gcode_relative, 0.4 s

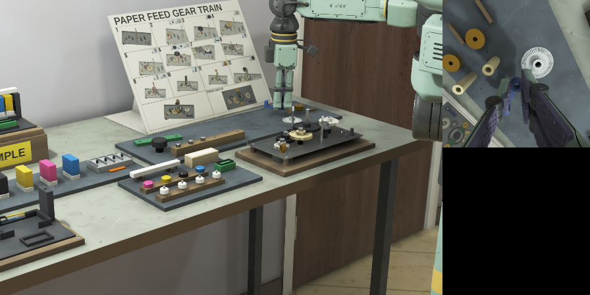R 763 -110 54, 0 0 -100, -83 55 0, 13. Base. Camera -505 1156 570, 72 -61 -34, -64 -77 1

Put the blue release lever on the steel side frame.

G91 G1 X-62.7 Y4.8 Z17.0 A0.0 B-0.1 C15.3 S0.0
